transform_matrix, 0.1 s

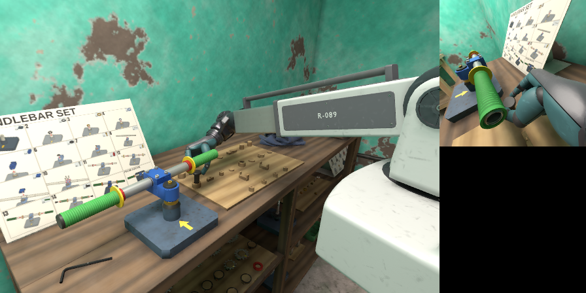R 599 152 63, -66 40 -63, 51 86 0, 8, tips 15 25 122, 15 64 123, 7 32 72, -8 29 65, -17 31 57. Base. Camera -58 510 433, 77 -53 -36, -56 -83 2
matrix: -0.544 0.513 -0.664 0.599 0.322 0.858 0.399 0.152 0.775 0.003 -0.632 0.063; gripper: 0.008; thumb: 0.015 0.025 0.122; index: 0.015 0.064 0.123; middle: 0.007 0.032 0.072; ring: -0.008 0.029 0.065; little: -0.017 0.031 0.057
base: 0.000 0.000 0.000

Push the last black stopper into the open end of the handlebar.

matrix: -0.543 0.513 -0.665 0.599 0.322 0.858 0.399 0.152 0.776 0.003 -0.631 0.065; gripper: 0.000; thumb: 0.016 0.037 0.118; index: 0.017 0.054 0.121; middle: 0.007 0.032 0.071; ring: -0.008 0.029 0.064; little: -0.016 0.031 0.058
